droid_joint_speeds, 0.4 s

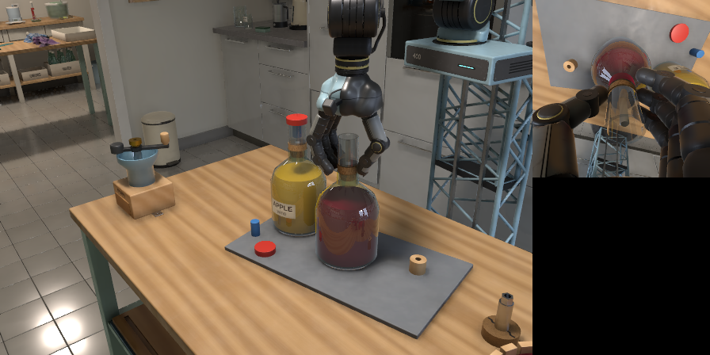R joints -11 59 41 68 141 -67 -66, 774 433 227, 0 -2 -100, 49 -87 2, 38, tips 0 -30 175, 30 28 177, 0 31 178, -30 27 177. Torso joints 590. Camera 1283 1158 600, -38 -83 -42, -90 43 -5

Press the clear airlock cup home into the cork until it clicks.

[0.00, 0.00, 0.00, 0.00, 0.00, 0.00, 0.00, 0.73, 0.000, -0.010, 0.002, 0.000, 0.004, 0.000, 0.000, 0.010, 0.002, 0.000, 0.004, 0.000, 0.000]
